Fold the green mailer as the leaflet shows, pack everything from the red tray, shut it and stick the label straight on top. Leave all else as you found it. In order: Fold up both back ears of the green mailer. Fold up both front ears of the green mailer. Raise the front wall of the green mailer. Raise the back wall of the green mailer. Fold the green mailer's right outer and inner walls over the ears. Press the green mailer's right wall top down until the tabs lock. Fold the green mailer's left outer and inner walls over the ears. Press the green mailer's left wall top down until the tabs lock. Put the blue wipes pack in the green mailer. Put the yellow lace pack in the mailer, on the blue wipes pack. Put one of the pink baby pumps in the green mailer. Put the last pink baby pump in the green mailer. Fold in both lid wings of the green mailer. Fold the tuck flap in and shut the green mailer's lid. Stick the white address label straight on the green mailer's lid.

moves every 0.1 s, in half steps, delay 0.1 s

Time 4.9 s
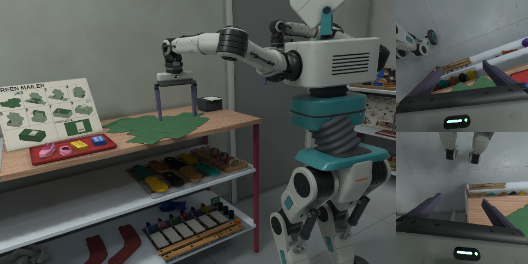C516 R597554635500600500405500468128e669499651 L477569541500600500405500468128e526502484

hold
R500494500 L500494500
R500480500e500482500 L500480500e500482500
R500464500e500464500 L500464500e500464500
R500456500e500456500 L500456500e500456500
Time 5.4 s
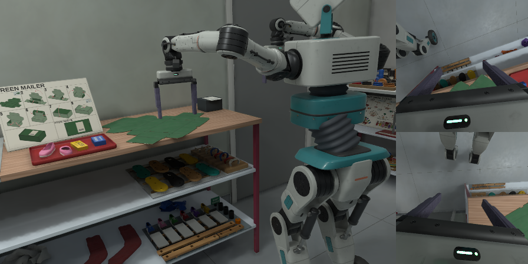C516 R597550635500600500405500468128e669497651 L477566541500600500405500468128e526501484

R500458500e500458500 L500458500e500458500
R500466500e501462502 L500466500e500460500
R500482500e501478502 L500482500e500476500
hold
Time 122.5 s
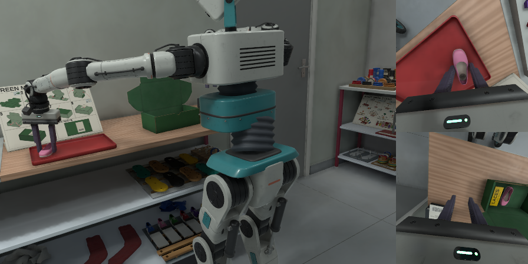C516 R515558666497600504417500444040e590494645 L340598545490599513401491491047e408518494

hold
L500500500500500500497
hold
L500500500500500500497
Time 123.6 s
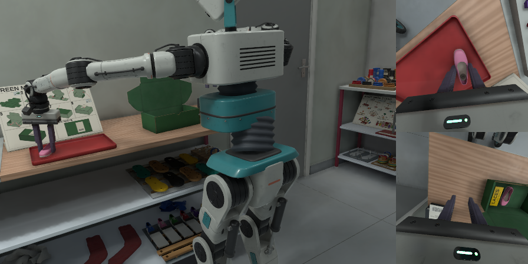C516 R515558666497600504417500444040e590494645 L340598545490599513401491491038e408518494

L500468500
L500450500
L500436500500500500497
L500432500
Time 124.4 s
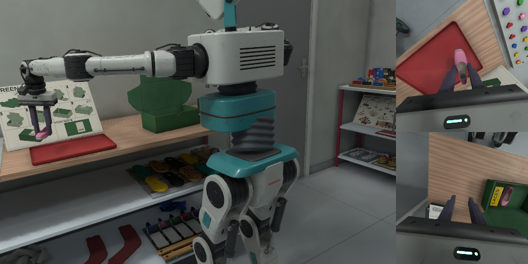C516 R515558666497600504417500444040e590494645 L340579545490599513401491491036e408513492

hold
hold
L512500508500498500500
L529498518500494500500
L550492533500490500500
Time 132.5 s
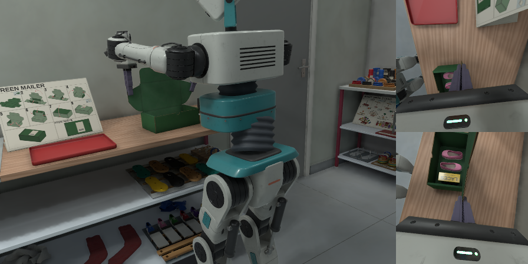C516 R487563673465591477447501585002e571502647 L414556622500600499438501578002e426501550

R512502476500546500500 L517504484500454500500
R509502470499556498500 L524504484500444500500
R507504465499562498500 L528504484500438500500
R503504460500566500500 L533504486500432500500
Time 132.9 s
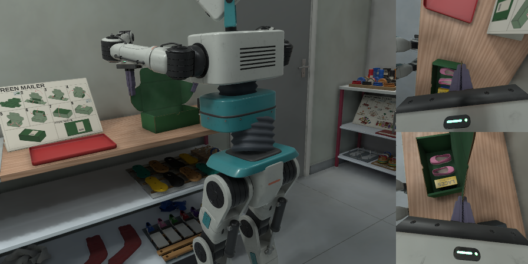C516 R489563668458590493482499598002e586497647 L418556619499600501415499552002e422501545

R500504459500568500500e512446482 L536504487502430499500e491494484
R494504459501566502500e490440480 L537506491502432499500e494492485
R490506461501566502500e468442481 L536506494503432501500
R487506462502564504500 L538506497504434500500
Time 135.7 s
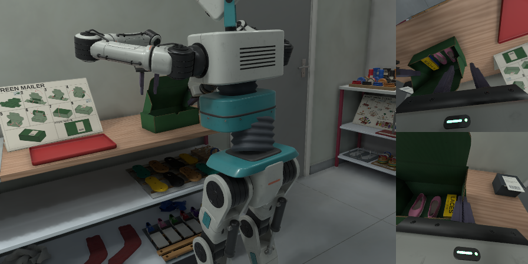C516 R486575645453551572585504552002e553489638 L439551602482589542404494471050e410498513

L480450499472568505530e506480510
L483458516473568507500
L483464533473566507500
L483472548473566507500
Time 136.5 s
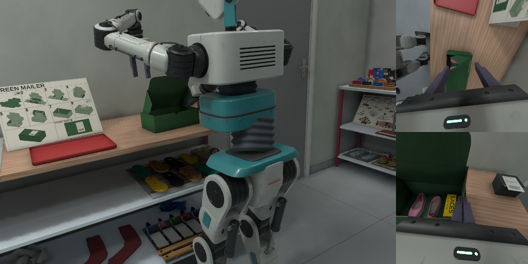C516 R486575645453551572585504552002e553489638 L433534615502600508427496568080e419490536

L544500566489530505500e576486585
L557508561495514504500
L560510551
L548512537
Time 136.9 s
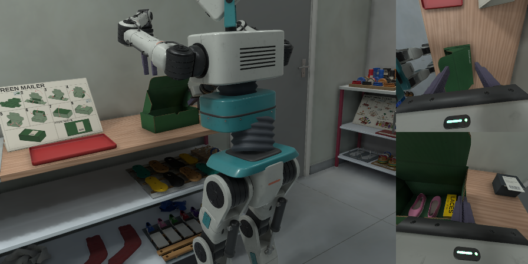C516 R486575645453551572585504552002e553489638 L443534628500600499443501582080e436487555

L529508523
L512504513
hold
hold
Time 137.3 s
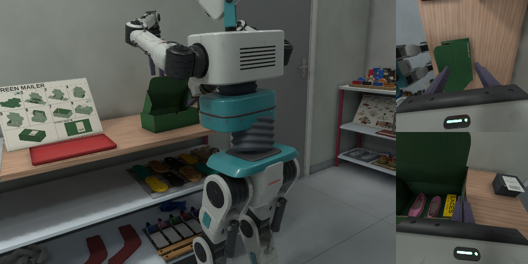C516 R486575645453551572585504552002e553489638 L448536633500600500443500582080e442488561

L500500500
L502502499
L507512486
L514524471
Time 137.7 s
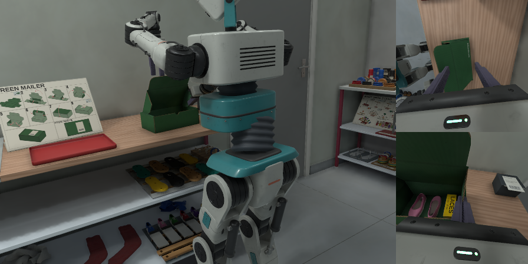C516 R486575645453551572585504552002e553489638 L449536632500600500443500582080e441488561

L517528467
L517528473
L517534478499502498500
L515544479e479514485
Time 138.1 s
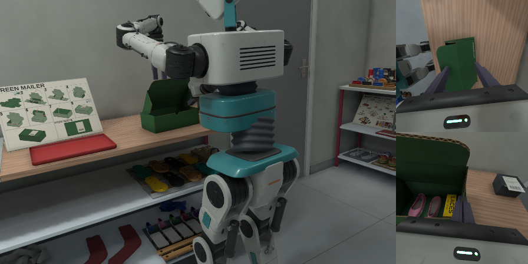C516 R485575645452550572585504553002e553490638 L452542626500600501442499582080e434490555

R501502502 L509552485497502499500e485514491
L503554492495500498500e491522499
L498552501495500498497
L494550507497500497490
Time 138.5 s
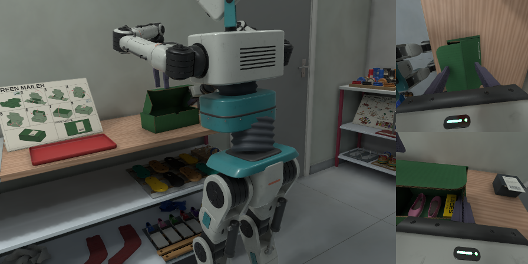C516 R486575645452550572585504553002e553490638 L454551624502600499443502582080e431494553

L491546510497502499500
L490538513497500499490
L491532510502500504500
R499502498496500500514 L492528512509500507490
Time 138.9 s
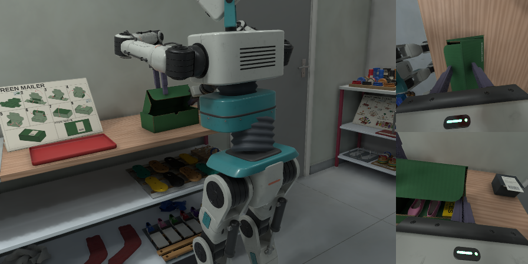C516 R486575646454550573586503552002e553490638 L453558625503600497443504582061e431498556

L492520507512500508493
L497518503512500508500
R503498497494500496500 L497514503509500505500
R507490491491500495500 L498508501503500503500
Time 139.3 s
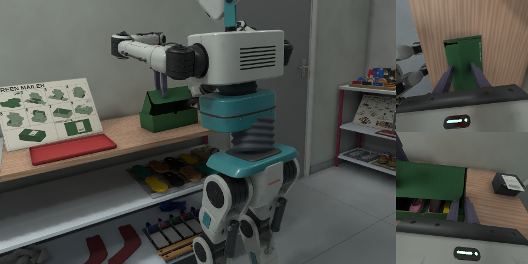C516 R486576645454552572586503552016e553490638 L452560626497600505443494582054e428499553

R518488480482500488500e530464499
R526496470470500480500e542456498
R528500469464500476500e552458500
R529500475463500474500e557466502
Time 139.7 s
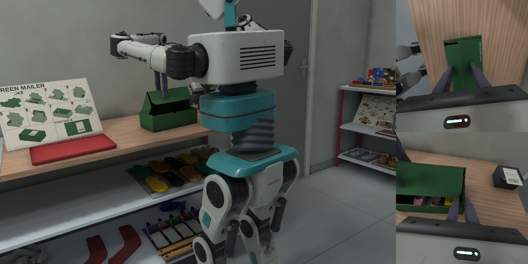C516 R490574640461567563586502551016e559483638 L452561626496600507443492582054e428499552

R536498494467500477500e567474505
R547498515470500480514e579484509
R555500538482492488500e602510521
R557500554495482498500e627548530
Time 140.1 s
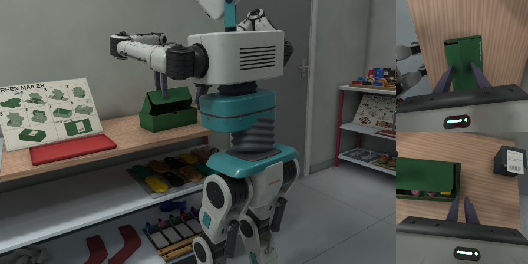C516 R499573641472585545586501552016e573478638 L452561626496600507443492582054e428499552

R561500570497484508500e655582525
R564498582494494518500e668590503
R561496592488510529500e661582477
R555492592482524540500e643582459
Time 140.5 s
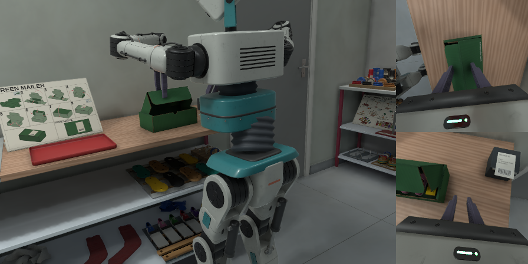C516 R512573656461584539581511558030e605492642 L452561626496600507443492582054e428499552

R552490595477532544500e624574449
R552490595474534547500
R551494592473534550500
R550500585472532553500
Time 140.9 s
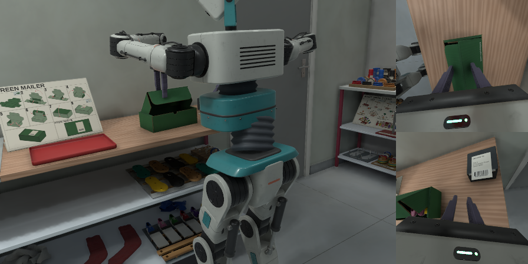C516 R524571676442574536581548533030e631507632 L452561626496600507443492582054e428498552

R543504567475528549500
R532506547481522543500
R525506535483518537500
R523506530484516530500
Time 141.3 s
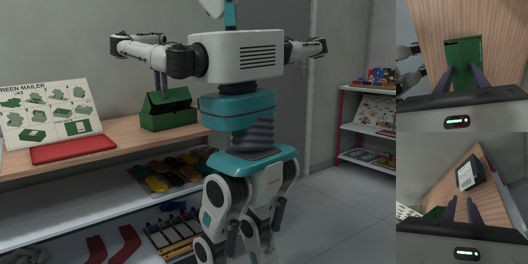C516 R533572689426557537563577508030e641514623 L452561626496600507443492582054e428498552

R519506525488512524500
R514506518491508521500
R513506516491508519500
R513506516491508519500
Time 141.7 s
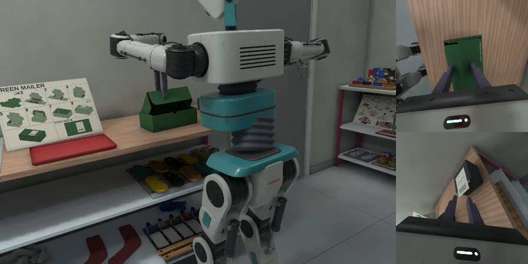C516 R537573694420546539548588496030e643515621 L452561626496600507443492582054e428498552

R512504519491508519500
R512504519491510519500
R511504517491510519500
R509502511495506513500
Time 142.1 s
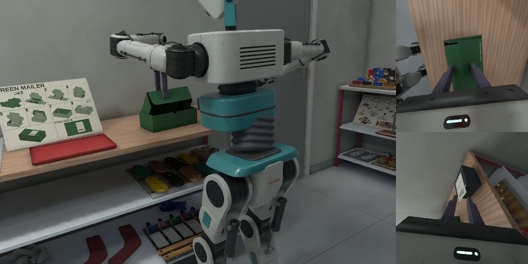C516 R540574698417537541535593487030e643516621 L452561626496600507443492582054e428498552

hold
hold
hold
R494506502502500504500 L497506503509500505490
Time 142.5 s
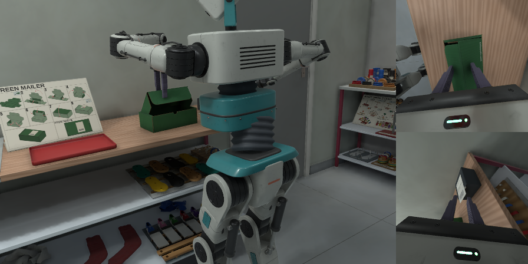C516 R541574699416534542531594485030e642516621 L452561626496600507443492582054e428498552

R488514507503500507500 L497508503519498514490
R479522513505498513500e474522521 L498512501525498520490
R471524518507500517500 L501518497529500523493e481490469
R469522519507502512500 L502522495531500522500
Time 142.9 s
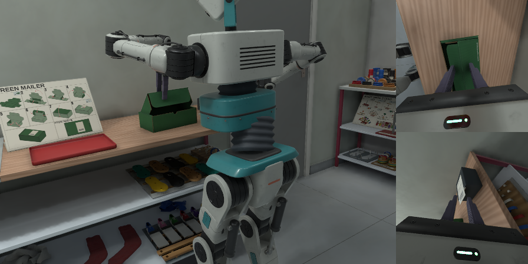C516 R538578701414527542524596488030e639518624 L452563626485596521444474579044e425498548

R466510518506500508500 L505526491531500522500
R467504516502500506500 L507530491528500521500
R471502514502500504500 L507532491525502520500
R480502510 L507530491524502516500
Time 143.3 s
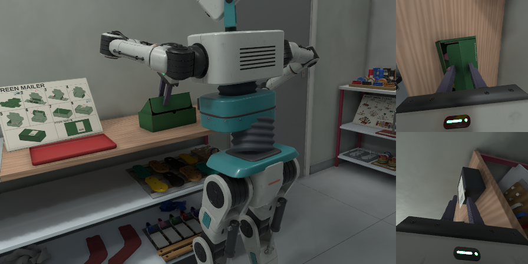C516 R530580705412520543518598491030e633524630 L453568625470585542451448570042e422498544

R490500506501500502470 L507528491518500512511
R494500502 L506520489500500500500
L510512487479500487527
L511508485470500480500
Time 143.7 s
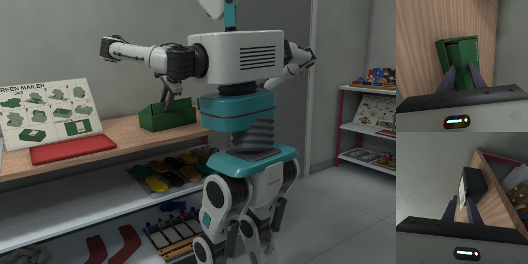C516 R528580706412519543517598491018e631525632 L455573622467581548454441566043e421501544

L514506481469500478540
L515508479469500478522e504496505
L516512476469500478500
L514516481470500480500
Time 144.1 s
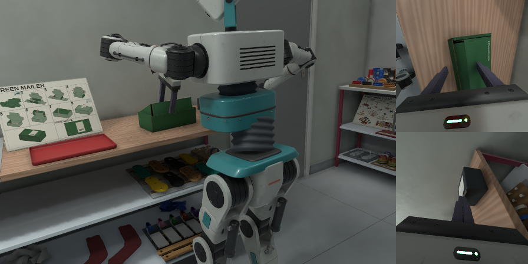C516 R528580706412519543517598491000e631525632 L458574618480594528446466577090e421500544

R501498502 L510522487473500481500
R499492503499500498500 L506528493481500486500
R498480505498502496500 L504532494
R492466512496500491500 L501530497497500499500
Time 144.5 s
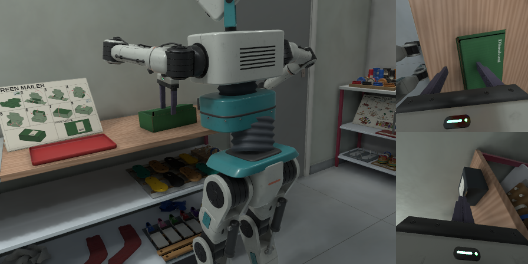C516 R528579706412520543518598491000e631525632 L460579616492599512443485581090e422503546

R486454519494498485500 L500524500
R486450523491500482500 L500516500
R486452525491502482500
R486452523491500482500e478440515 L500498500e500502500
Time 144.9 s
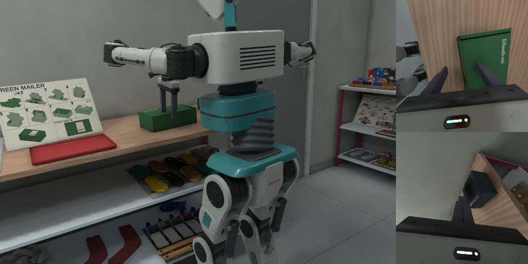C516 R526569710415531542528595486000e631518632 L460583615491599512443485581090e422506547

R486450523491500482500e472434516 L500488500e498492496
R491458521492500486500e474442511 L498466505499500498500e501478497
R495470515495500489500e481458506 L496444512500500496495
R499486507 L496440532499502492500
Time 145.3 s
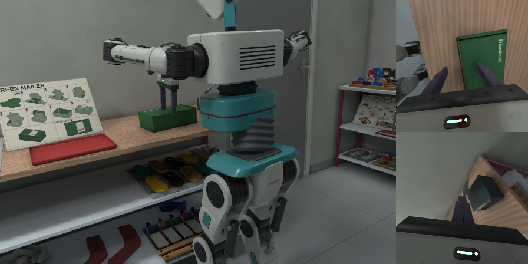C516 R524560715419544540539590481000e626505635 L460578616493599512443486581090e422504547

R499494503499502498500 L491450551499502487500
L490456565499500483500
L489456567499500483500
L487458564499502483500
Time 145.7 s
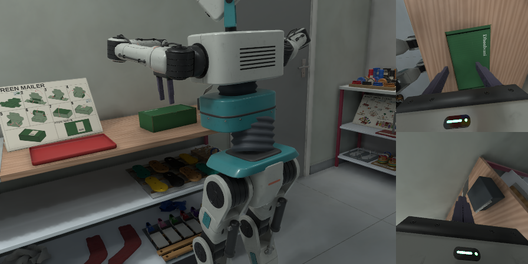C516 R523559715420545540541589480000e624502636 L458567627503599511442493582085e425501550

L488462561500502485500
L491472547500500489500
L493480531501498493500
L496490517
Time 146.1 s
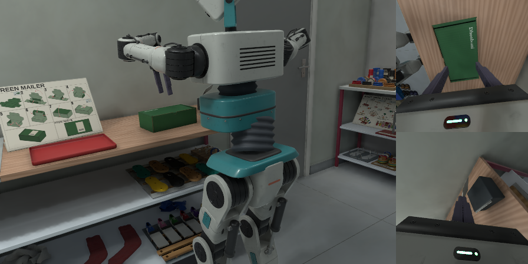C516 R523559715420545540541589480000e624502636 L456559639514599509443500582085e433502558

hold
hold
hold
R493500488501498502500
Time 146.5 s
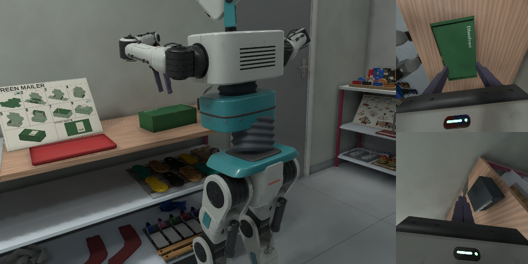C516 R523559715420545540540589480000e624502636 L456558640514598510443500582085e435502559

R484502472502498504500
R472502447503498507500
R461502425504498509500
R455504412505496511500
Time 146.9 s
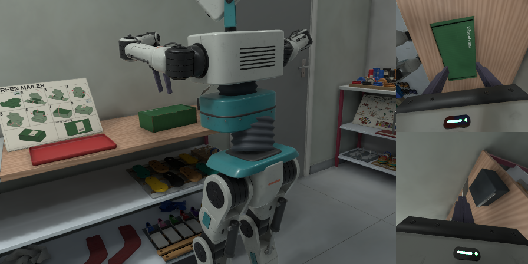C516 R519559707418541540537591482000e626504635 L456558640514598511442500582085e434502559

R451502408505496513500
R450504406505496513500
R450504406505496513500
R449504408505496513500
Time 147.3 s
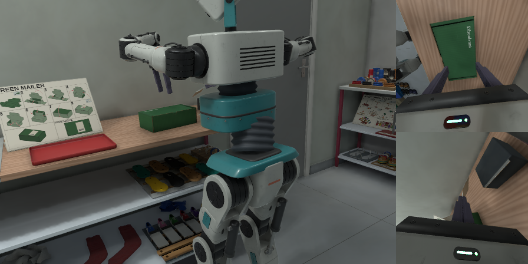C516 R508560687414532539529595487000e631511632 L456558640514598511442500582085e434502559

R448504409505496513500
R443508409505494513500e475530517
R439512410505494513500e460528525
R436514414503494512500e450536527
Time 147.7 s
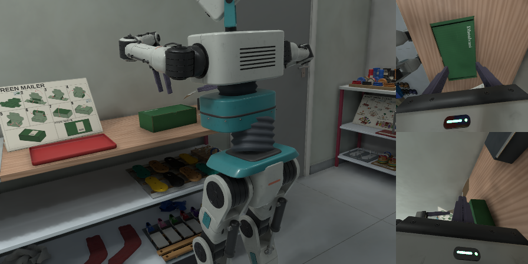C516 R496562667410522538521597492000e628520634 L456558640514598511442500582085e434502559

R437516416503496512500
R436518418505496511500
R436520418504496509500
R438518424504496509500e424548516
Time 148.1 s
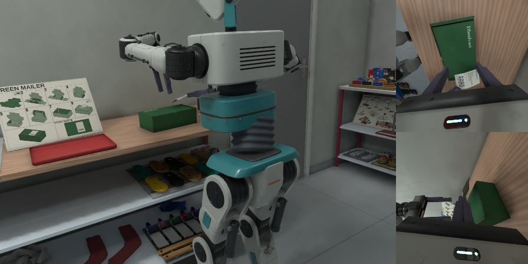C516 R482565649407513535512599495000e616530640 L456558640514598511442500582085e434502559

R443516428504496509500e424546510
R456514447503496507500 L500500500
R475510465
R489504485
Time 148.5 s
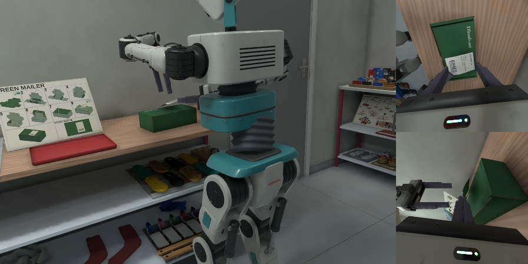C516 R471568636406507534506600497000e601540642 L456558640514598511442500582085e434502559

R496500495500500500500
R500500500
hold
hold
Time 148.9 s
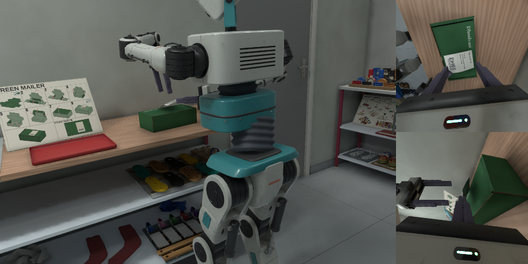C516 R470568635406507534506600498000e598541642 L456558640514598511442500582085e434502559

hold
R502506504501498502500 L500500500500500500460
R504514505501494502500 L501502502500500500460
R509524505502490504500 L499508507501500497460
R512532508502488504500 L498518512505500491460
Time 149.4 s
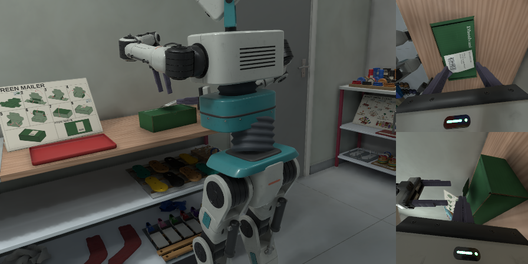C516 R470570635405506532506600498000e600542642 L456558640514598511442500582082e435502559

R509530507502490504500 L496534523511500485460
R506520504501494502500 L496548532516500481500e485538495
R503510501 L497554529512500482500e491540493
L499552518509500485500e491536493
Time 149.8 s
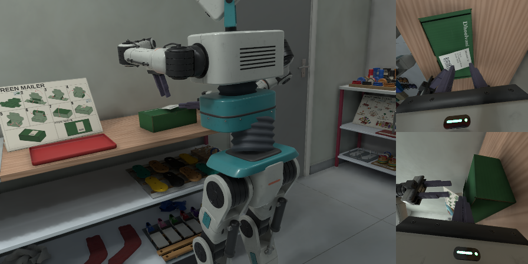C516 R472576636403503525503600499000e604544640 L455565645524596517442500582045e433508559

L501546508e493530492
L501538502503498497500
L502532499
R500500500500500500514 L501530497
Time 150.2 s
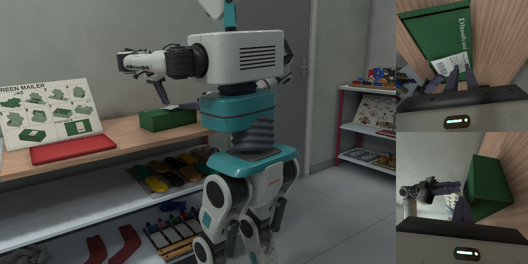C516 R473576636403503525503600499000e604544640 L455575647531593521442501582020e431514558

L503522497
L501514497
R500496500 L501514497
R500506500
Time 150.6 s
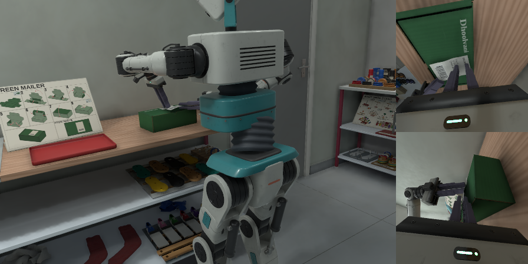C516 R473575636403503525503600500013e604544640 L456579647531592522442500581020e430517557

R506504500
R517502495
R537500491
R557498492500498500516 L501508497
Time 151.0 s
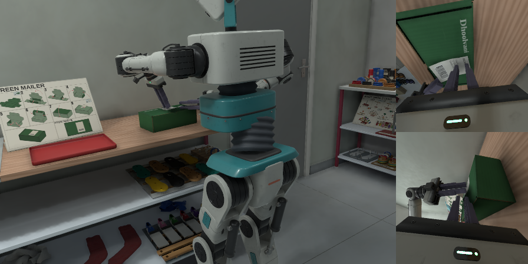C516 R474574636403503525503600500014e606543639 L456579647531592523442499581020e430517557

R566488508501488502500e575458487 L501492497
R571480525501478502500e583442481 L503474497
R570478534500474500500e572432481 L516466481
R569482532499474498500 L532472457
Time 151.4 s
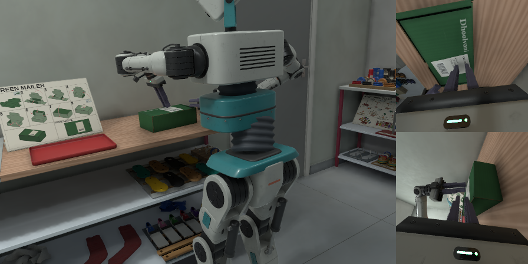C516 R488572637401502517502600500014e620535636 L456577647531593522442500581020e430515557

R567480531500476500500 L535488449
R570480529498474501500 L530504457
R563482526498476501500 L520524475
R545490516499482498500 L507542491e496514495
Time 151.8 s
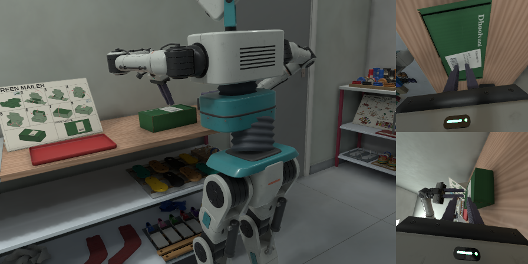C516 R503568644400503499503600501030e631523632 L462574637530593522442500581020e424514550

R525496507500490500500 L499540498
L498520501
R500500500500498500500 L500504500
R498500501 L500492500
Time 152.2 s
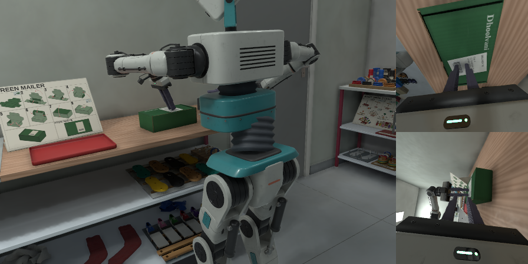C516 R510566646401503490503600501030e634520630 L463579636531592522442500581020e423516549

L497468497497500503500
L490436496496500506500
L481418491493502509540
L469416487489500515540
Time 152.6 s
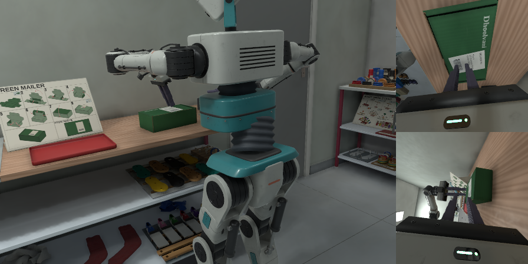C516 R510566646401504490504600501030e633520630 L462573636529594521442500581020e423512549

L463418483486500519540e521436513
L463422483486500519540e525434514
L468436485487500516540e524454516
L478456489491500510540e518470512
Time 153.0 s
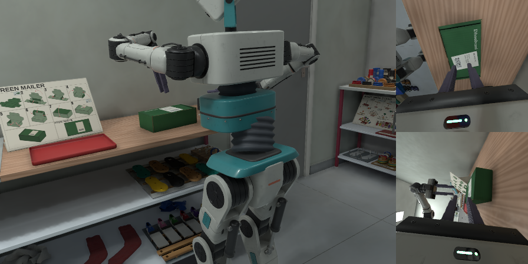C516 R510566646401504490504600501030e634520630 L455555632517598512442500581045e427499552

L487476495496500506537
hold
hold
hold
